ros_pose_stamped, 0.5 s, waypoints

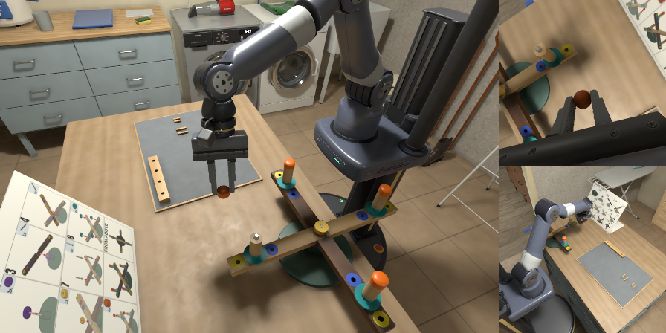R 599 226 191, 8 34 -94, 98 -22 0, 27. Base. Camera 696 637 636, -26 -69 -67, -94 34 2
pose: {position: {x: 0.5989, y: 0.2256, z: 0.1907}, orientation: {x: -0.768, y: -0.616, z: -0.138, w: 0.110}}
gripper: {position: 0.0268}
base: {forward: 0.0000, left: 0.0000, turn_left: 0.000}

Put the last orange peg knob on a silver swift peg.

pose: {position: {x: 0.5697, y: 0.3340, z: 0.2073}, orientation: {x: -0.682, y: -0.709, z: -0.123, w: 0.128}}
gripper: {position: 0.0005}
